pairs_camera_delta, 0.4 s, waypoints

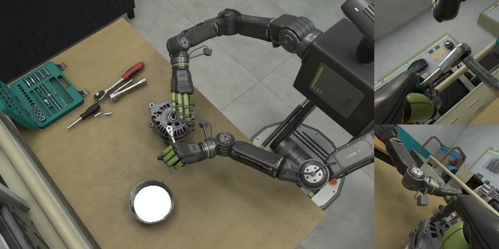R 4 -60 1275, 5 83 56, 10 56 -82, 96, tips 17 -31 114, 22 72 129, 4 133 117, -16 136 106, -38 125 83. L -85 128 1165, -80 56 22, 46 34 82, 0, tips 24 -67 106, 21 -45 62, 6 -40 64, -10 -38 61, -18 -34 51. Camera 1968, -1 -47 -88

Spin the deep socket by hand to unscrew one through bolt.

R: position x=+0 y=+0 z=+0 thumb thumb_x=-1 thumb_y=-1 thumb_z=+0 index index_x=+0 index_y=+2 index_z=-1 middle middle_x=+0 middle_y=+0 middle_z=+0 ring ring_x=+0 ring_y=+0 ring_z=+0 little little_x=-1 little_y=+0 little_z=-1 | L: position x=+0 y=+0 z=+3 rotation rx=+1.8 ry=-0.5 rz=+0.8 thumb thumb_x=+2 thumb_y=-17 thumb_z=-15 index index_x=-1 index_y=+5 index_z=-2 middle middle_x=+0 middle_y=+0 middle_z=+0 ring ring_x=-1 ring_y=-3 ring_z=-3 little little_x=+2 little_y=-3 little_z=-1
